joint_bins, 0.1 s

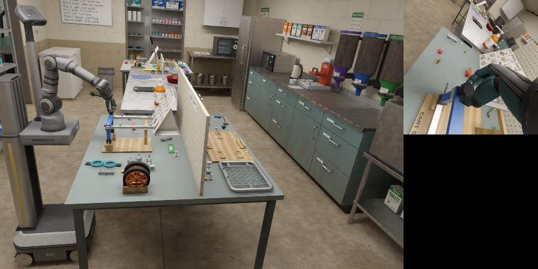R joints 18 3 0 113 41 66 -102, 417 -7 209, 0 -1 -100, 40 91 -1, 28, tips 12 18 104, 18 58 105, 3 59 105. Torso joints 583. Base. Camera 633 -1858 831, 19 90 -38, 98 -18 8

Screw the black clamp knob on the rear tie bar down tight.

128 114 136 141 119 101 174 40 129 129 128 127 127 128 128 128 128 128 128 128 128
